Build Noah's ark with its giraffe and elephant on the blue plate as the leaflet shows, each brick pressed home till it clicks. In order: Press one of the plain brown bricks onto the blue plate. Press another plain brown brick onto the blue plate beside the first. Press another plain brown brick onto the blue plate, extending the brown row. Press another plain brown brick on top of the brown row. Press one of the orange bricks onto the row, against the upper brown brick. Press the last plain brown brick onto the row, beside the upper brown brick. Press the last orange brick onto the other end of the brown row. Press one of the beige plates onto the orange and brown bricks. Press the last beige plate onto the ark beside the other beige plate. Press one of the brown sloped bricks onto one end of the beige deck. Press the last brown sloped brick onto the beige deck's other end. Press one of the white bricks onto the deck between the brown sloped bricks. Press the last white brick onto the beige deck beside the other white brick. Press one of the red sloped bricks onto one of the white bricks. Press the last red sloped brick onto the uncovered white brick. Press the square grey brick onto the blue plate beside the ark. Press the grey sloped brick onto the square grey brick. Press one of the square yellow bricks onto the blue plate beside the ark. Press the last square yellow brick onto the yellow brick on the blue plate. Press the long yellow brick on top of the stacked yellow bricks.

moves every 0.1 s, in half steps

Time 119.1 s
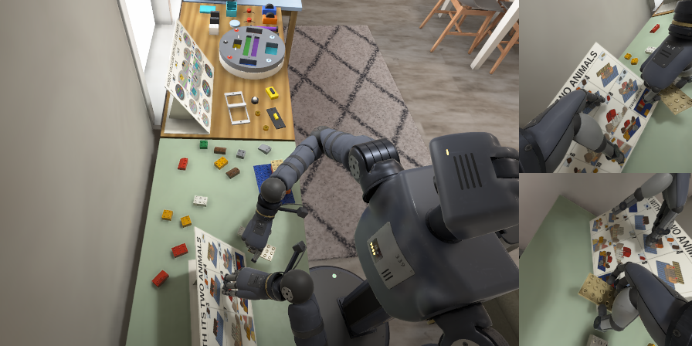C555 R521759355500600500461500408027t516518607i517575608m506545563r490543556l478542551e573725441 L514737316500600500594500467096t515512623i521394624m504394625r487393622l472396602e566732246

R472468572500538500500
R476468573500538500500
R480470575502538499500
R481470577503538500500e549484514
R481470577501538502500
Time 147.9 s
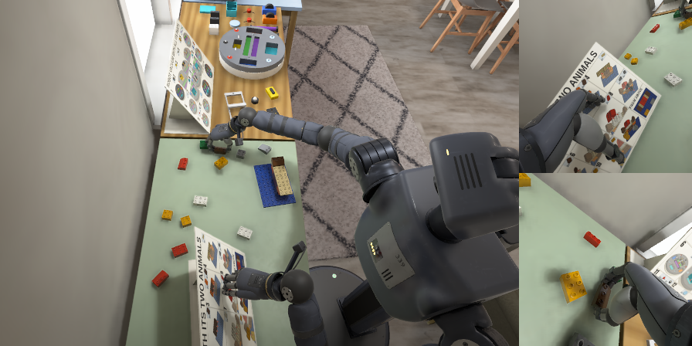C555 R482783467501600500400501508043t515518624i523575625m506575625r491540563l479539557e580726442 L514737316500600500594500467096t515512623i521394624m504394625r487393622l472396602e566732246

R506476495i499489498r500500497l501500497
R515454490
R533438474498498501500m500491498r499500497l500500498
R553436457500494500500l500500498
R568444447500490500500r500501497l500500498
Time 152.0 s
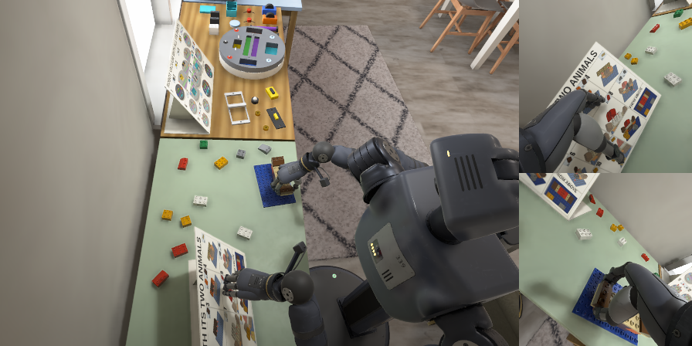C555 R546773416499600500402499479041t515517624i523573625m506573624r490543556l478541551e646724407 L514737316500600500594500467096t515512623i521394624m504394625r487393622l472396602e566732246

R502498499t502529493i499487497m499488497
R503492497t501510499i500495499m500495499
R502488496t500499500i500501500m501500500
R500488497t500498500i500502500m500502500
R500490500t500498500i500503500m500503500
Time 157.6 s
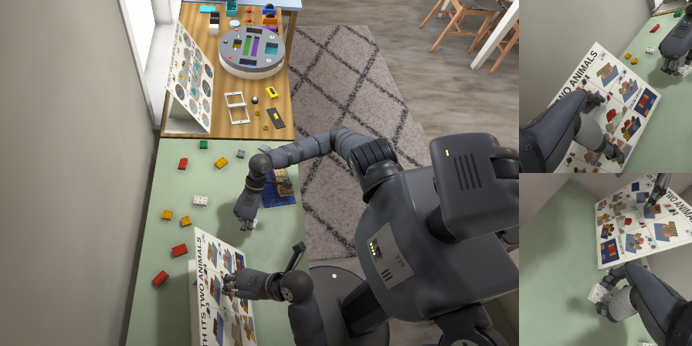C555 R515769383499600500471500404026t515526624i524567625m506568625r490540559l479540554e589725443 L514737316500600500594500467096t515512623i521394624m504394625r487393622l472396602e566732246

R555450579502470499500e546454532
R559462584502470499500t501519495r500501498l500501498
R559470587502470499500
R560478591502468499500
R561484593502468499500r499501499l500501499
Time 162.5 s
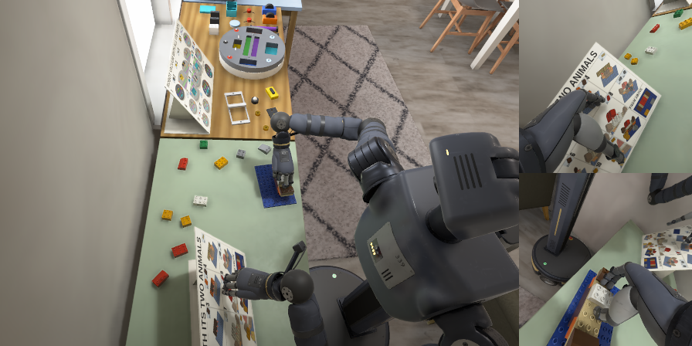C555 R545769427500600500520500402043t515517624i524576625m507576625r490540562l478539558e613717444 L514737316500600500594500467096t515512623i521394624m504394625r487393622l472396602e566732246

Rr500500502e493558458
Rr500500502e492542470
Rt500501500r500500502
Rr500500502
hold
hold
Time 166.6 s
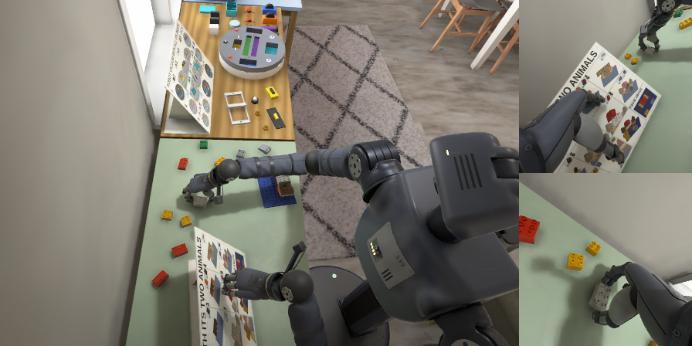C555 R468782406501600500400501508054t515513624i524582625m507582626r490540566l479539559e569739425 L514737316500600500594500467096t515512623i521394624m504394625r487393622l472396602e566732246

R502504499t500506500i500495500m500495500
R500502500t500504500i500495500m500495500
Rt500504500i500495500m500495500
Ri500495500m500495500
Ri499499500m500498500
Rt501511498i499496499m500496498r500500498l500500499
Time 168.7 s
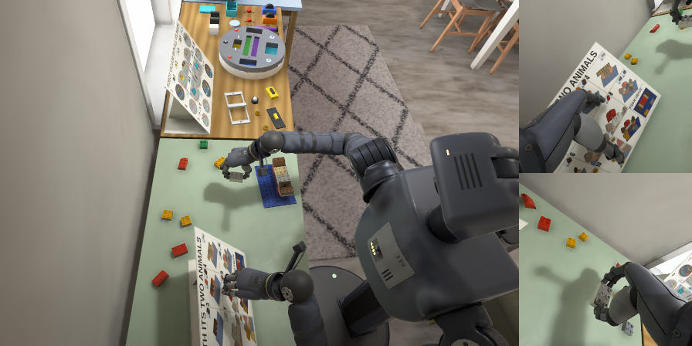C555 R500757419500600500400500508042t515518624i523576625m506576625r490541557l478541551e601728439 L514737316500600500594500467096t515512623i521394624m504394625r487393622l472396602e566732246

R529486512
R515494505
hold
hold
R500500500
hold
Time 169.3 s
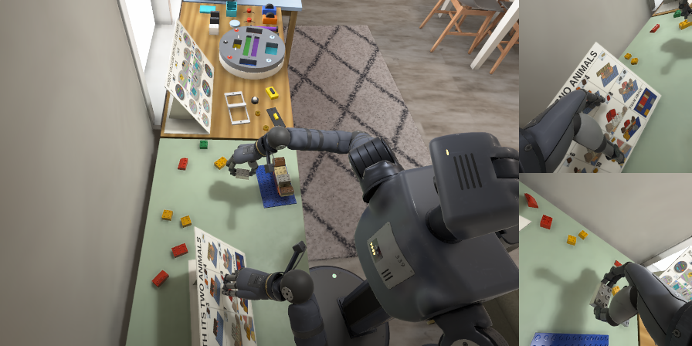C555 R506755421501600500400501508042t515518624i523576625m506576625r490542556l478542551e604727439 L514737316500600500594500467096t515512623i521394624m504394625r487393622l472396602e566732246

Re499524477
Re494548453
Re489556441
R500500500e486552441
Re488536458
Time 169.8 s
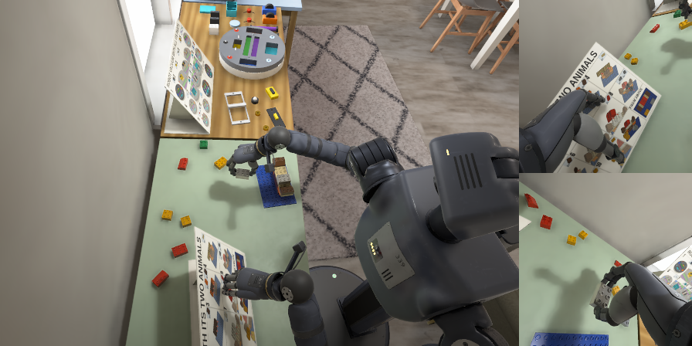C555 R506755421500600500400500508042t515518624i523576625m506576625r490542556l478542551e602738428 L514737316500600500594500467096t515512623i521394624m504394625r487393622l472396602e566732246

hold
hold
R504500502
R526500509500496500500
R553500518498490501500
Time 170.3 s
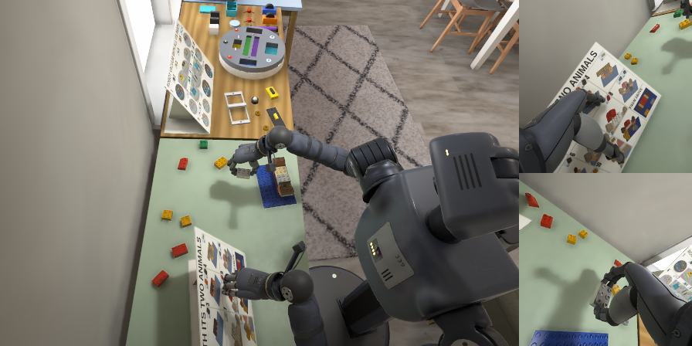C555 R506755422500600500400500507042t515518624i523576625m506576625r490542556l478542551e604739425 L514737316500600500594500467096t515512623i521394624m504394625r487393622l472396602e566732246

R579502530498482501500
R596504538500474500500
R603508540499472498500
R599512539499472498500e594458477
R587518533500478500500
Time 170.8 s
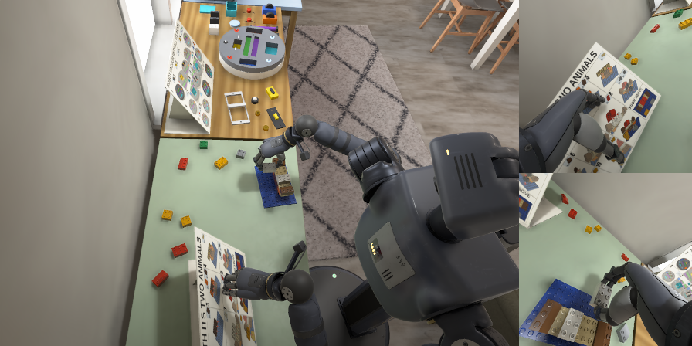C555 R532756431500600499401500485042t515518624i523576625m506576625r490542556l478542551e629729422 L514737316500600500594500467096t515512623i521394624m504394625r487393622l472396602e566732246

R569522528500484500500
R546526516
R525526510
R511518504
hold
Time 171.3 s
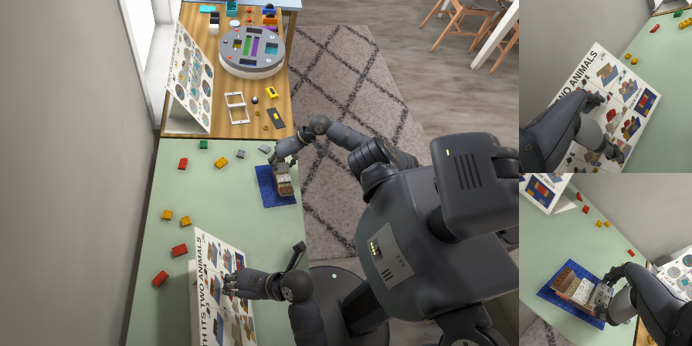C555 R543762436500600499402500478042t515518624i523576625m506576625r490542556l478542551e638726417 L514737316500600500594500467096t515512623i521394624m504394625r487393622l472396602e566732246

hold
hold
R499506498502500499500t500519497i500490499r500501500
R497512497
R497516497503500500500
R499518498
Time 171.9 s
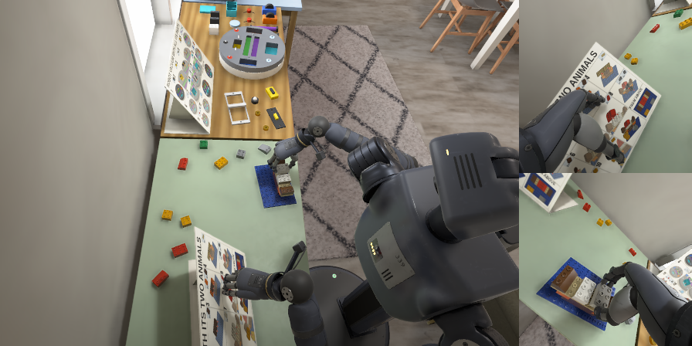C555 R543764436501600500402501478042t514518624i524575625m506576625r490543556l478542551e638726416 L514737316500600500594500467096t515512623i521394624m504394625r487393622l472396602e566732246

R502516499
R500512497
hold
R500502500
Rt502519496
hold
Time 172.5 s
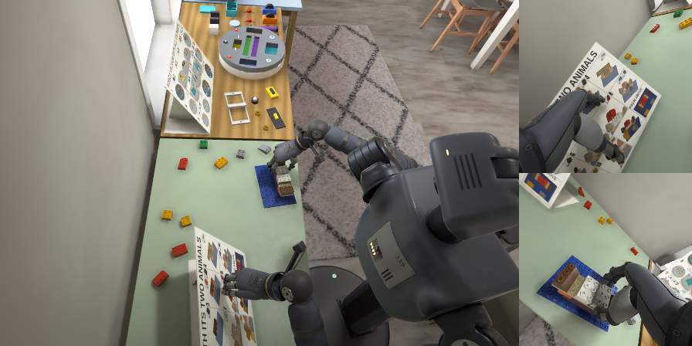C555 R543767435501600500403501478042t514518624i524575625m506576625r490543556l478542551e638727415 L514737316500600500594500467096t515512623i521394624m504394625r487393622l472396602e566732246

hold
R502502499497504500500
R500504500497506500500
R500506500
R500504500500502500500t503519496
R500504500
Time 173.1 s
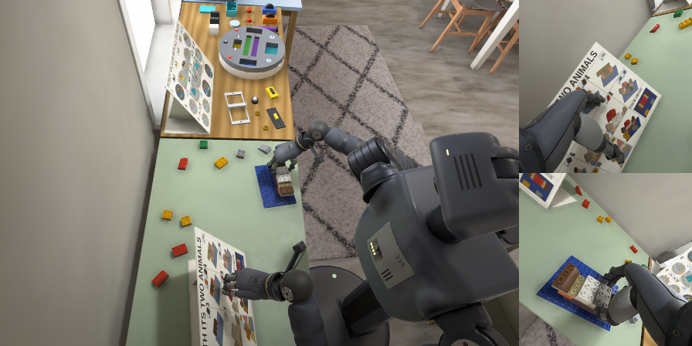C555 R543768435501600499402501481042t514518624i524575625m506576625r490543556l478542551e638728414 L514737316500600500594500467096t515512623i521394624m504394625r487393622l472396602e566732246

R500504500
hold
R500504500
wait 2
R500510500t504529492i498486497m499486495l501500501
R500518500t505535489i498483496m499483494
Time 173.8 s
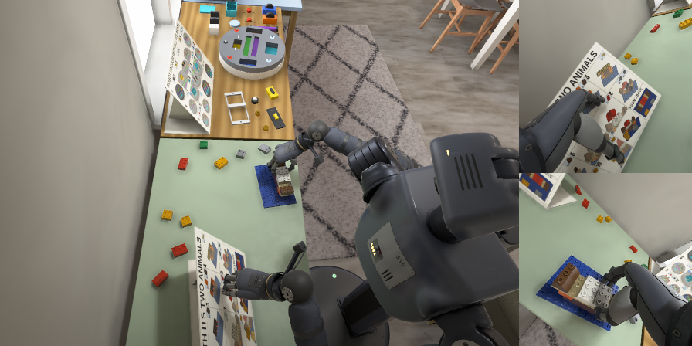C555 R543768435501600499402501481042t514518624i524575625m507575625r490543556l478542551e638728414 L514737316500600500594500467096t515512623i521394624m504394625r487393622l472396602e566732246

R500524500t505537488i498482496m499482494
R500528500
R500526500t504536489i498482496
R500528500
hold
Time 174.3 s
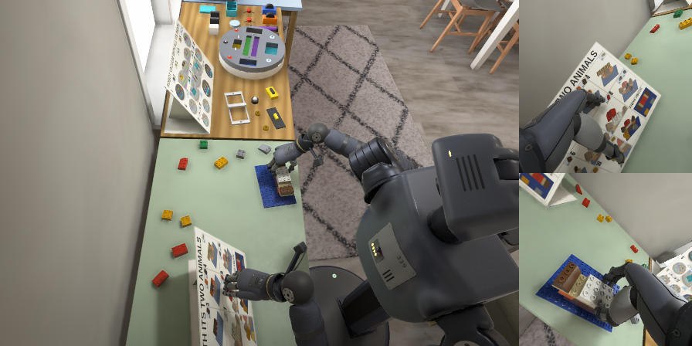C555 R543771435500600500402500481041t514518624i524574625m506574624r490543556l478542551e638729413 L515737316500600500594500467096t515512623i521394624m504394625r487393622l472396602e566732246

hold
R501512502
R501506502t503529493i499487497m500487497
R501500502t501510498i499495499m500495499
R501496502t500499500i500501500m500501500
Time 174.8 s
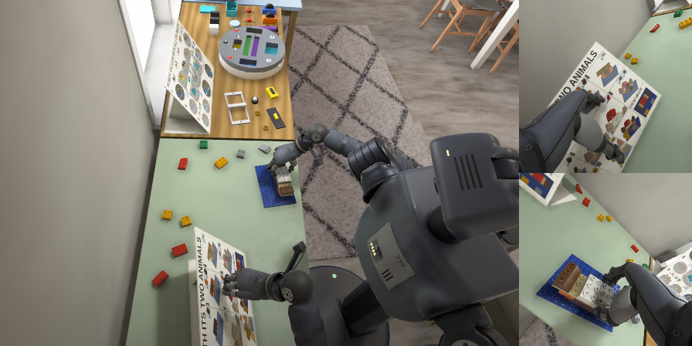C555 R543771435501600499402500481042t514517624i524574625m506574624r490543556l478542551e638728413 L514737316500600500594500467096t515512623i521394624m504394625r487393622l472396602e566732246

R500494500t500498500i500502500m500502500
R500492500t500497500i500503500m500503500
Rt500497500i500504500m500504500
Rt501493499i500507500m500508500r500498503l500498502
Rt501495500m500505501r500499503l500499503
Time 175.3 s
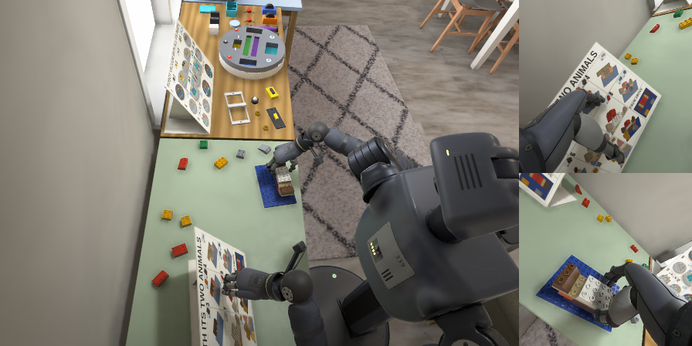C555 R543769435501600499402501481053t514512624i524579625m506580624r490543557l478542552e638728413 L514737316500600500594500467096t515512623i521394624m504394625r487393622l472396602e566732246

Rt501497500i500504500m500504501r500498506l501498506
R502494499r500500504l500500504
R499474496t500501500r500500504l500500503
R494450490r500500502l500500502
R477438473499496498500r500500502e481500527
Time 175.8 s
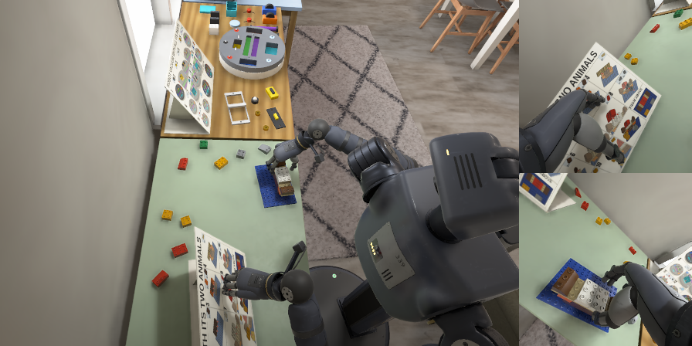C555 R542764434501600499402501481059t515509624i524583625m506584625r490541564l478540558e638727415 L514737316500600500594500467096t515512623i521394624m504394625r487393622l472396602e566732246

R457438456497492500500e461506541
R438454443496484498500r500500501l500500501e441512554
R424468436493478498500r500499501
R417476434493476498500l501499501
R416480433493476498500r500499501
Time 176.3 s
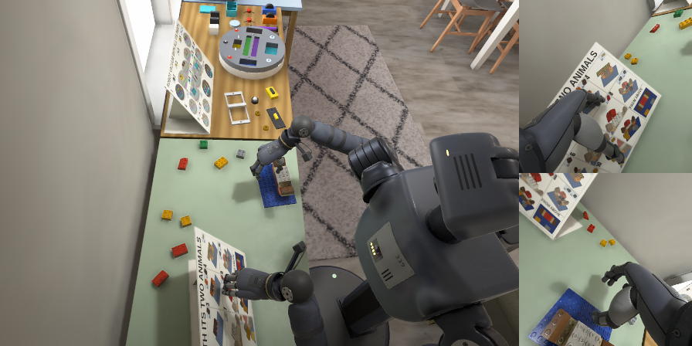C555 R526752419503600495406501466059t515509624i524583625m506584625r490541565l478540559e621729429 L514737316500600500594500467096t515512623i521394624m504394625r487393622l472396602e566732246

R419482433493476498500
R419482433493476498500
R416482433493476498500
R414482434492476497500
R416484433492476497500
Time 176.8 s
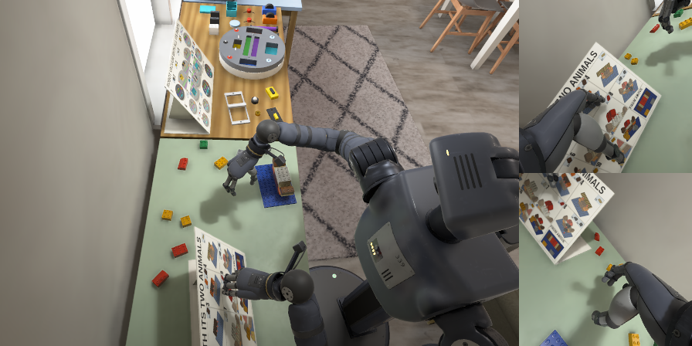C555 R506748402507599491415501448059t515509624i524583625m506584625r490540566l479539560e589728441 L514737316500600500594500467096t515512623i521394624m504394625r487393622l472396602e566732246

R416484433493476498500e381486502
R416484433493476498500e380488487
R414484431493476498500e382490473
R414486431492476497500e384494457
R413488430492476497500e388496441
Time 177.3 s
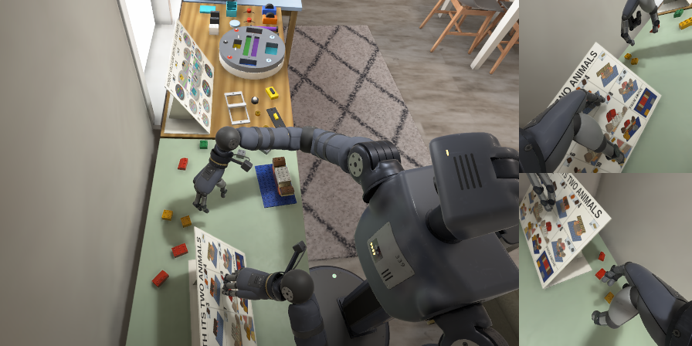C555 R481744383515598488430501428059t515509624i524583625m506584625r490540566l479539560e557724437 L514737316500600500594500467096t515512623i521394624m504394625r487393622l472396602e566732247

R415488428493478498500e395496430
R416490427496484498500
R418492426497490500500
R418494426
R420500426
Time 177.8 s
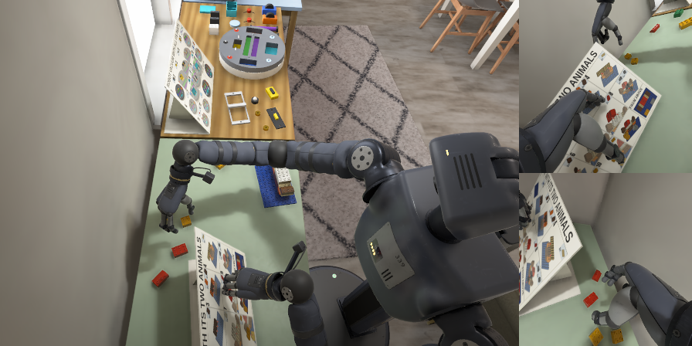C555 R461742366519597486440500420059t515509624i524583625m506584625r490540566l479539560e532721417 L514737316500600500594500467096t515512623i521394624m504394625r487393622l472396602e566732246

R422504425
R424510423
R428522422
R445544424
R467564431
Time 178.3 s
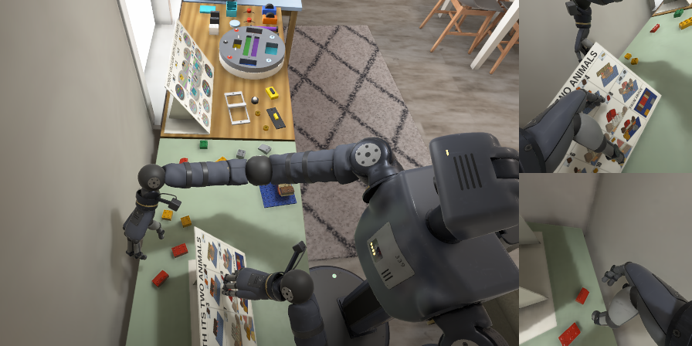C555 R441745346519597486440500420059t515509624i524583625m506584625r490540566l479539560e517713394 L514737316500600500594500467096t515512623i521394624m504394625r487393622l472396602e566732246

R495582449
R520592465
R527588477
R523572483
R515554487
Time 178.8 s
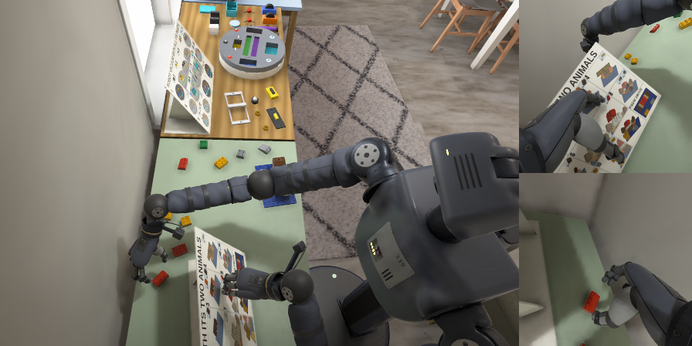C555 R443768335518597486440500420059t515509624i524583625m506584625r490540566l479539560e521720387 L514737316500600500594500467096t515512623i521394624m504394625r487393622l472396602e566732246

R511538491
R506520498
hold
hold
hold
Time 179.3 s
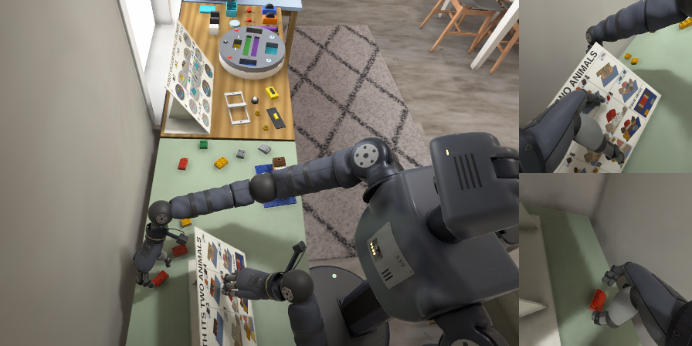C555 R444773334518597486440500420059t515509624i524583625m506584625r490540566l479539560e522722386 L514737316500600500594500467096t515512623i521394624m504394625r487393622l472396602e566732246

R499514498500502500500
R496528498
R497536500502502499500
R497534500
R498528501
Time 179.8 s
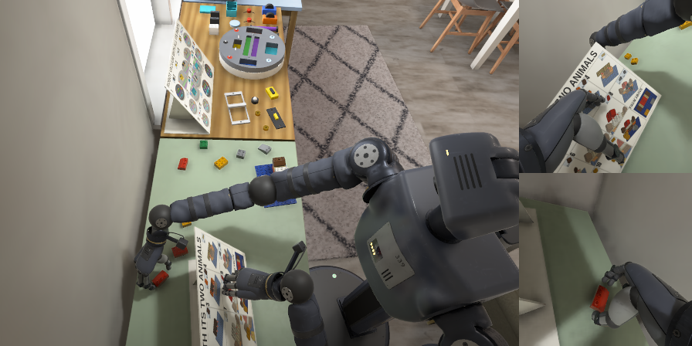C555 R443780334519597487439501421059t515509624i524583625m506584625r490540566l479539560e522722384 L514737316500600500594500467096t515512623i521394624m504394625r487393622l472396602e566732246

R500520500t500505500i500495500m500496500
R502512499t500506500m500495500
R500508500i500495500m500495500
Rt500505500i500495500m500495500
R500500500t500504500i500495500m500495500
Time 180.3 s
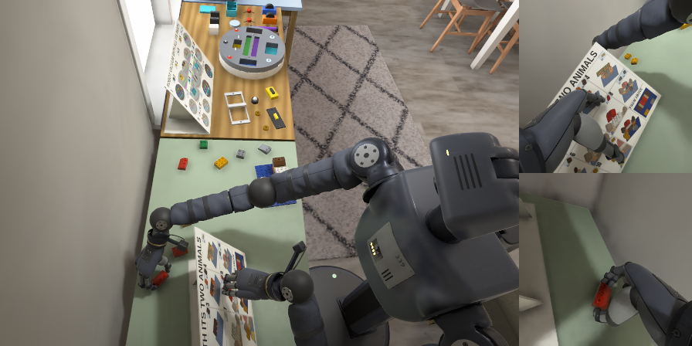C555 R443783334518597486439501421049t515515624i524578625m506579625r490540566l479539560e521721382 L514737316500600500594500467096t515512623i521394624m504394625r487393622l472396602e566732246

Rt500504500i500495500m500495500
Rt500499500i499500500m500499500
Rt501507499i499498500m500497499r500500499l500500499
Rt501515498i499494499m500494498r500500497l500500497
Rt501520497i499491499m500492498l501500497
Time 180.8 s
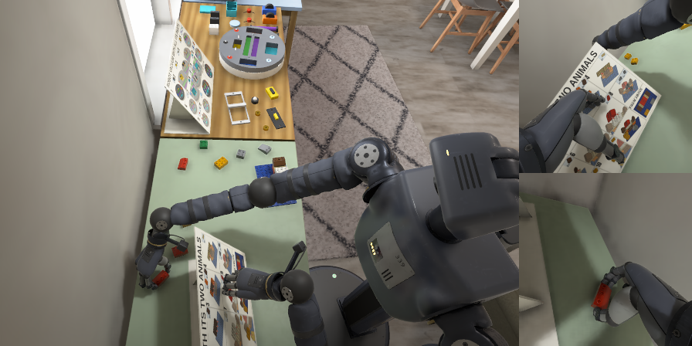C555 R443783334518597487439501421044t515517624i523575625m506575625r490540565l479539559e521722382 L514737316500600500594500467096t515512623i521394624m504394625r487393622l472396602e566732246

Rr500500497
R500496503t501519496i499489498m500490497r500500497l501501497
R498478510
R493458522r500500497
R486448549500500503500r500501497l500500498
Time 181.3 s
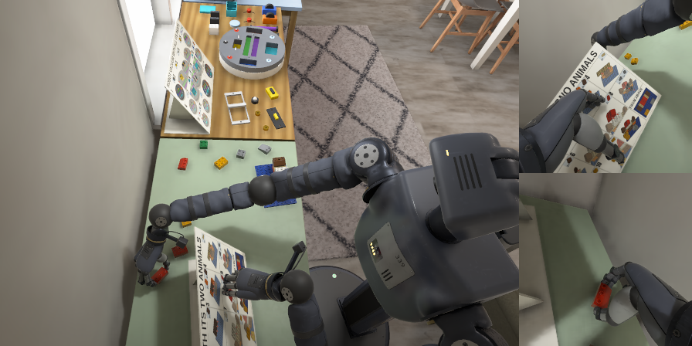C555 R443779336518597487439501421042t515517624i523575625m507575625r490540560l479540554e521721385 L514737316500600500594500467096t515512623i521394624m504394625r487393622l472396602e566732246

R479450574502500506500
R473460589505500506500m499491498r500501497l500500498
R473466594507500508500
R486474597507500508500
R501474594507500508500r499501499l500501499
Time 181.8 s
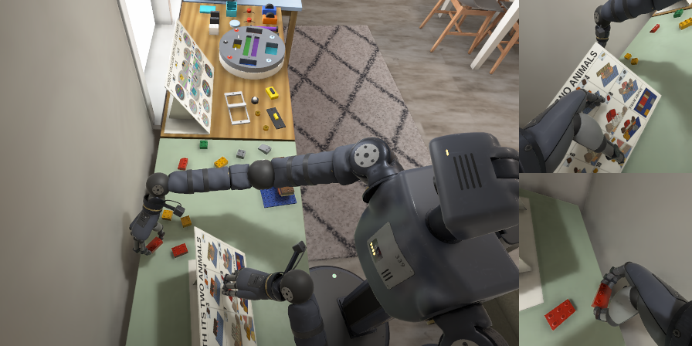C555 R436769359512599491439500421042t515517624i523575625m506575625r490541557l479540552e521718397 L514737316500600500594500467096t515512623i521394624m504394625r487393622l472396602e566732246

R533476585505500506500
R564476571505500506500
R587478552507500508500r500502499l500501499e583534600
R597480533507500508500
R601484519505500506500
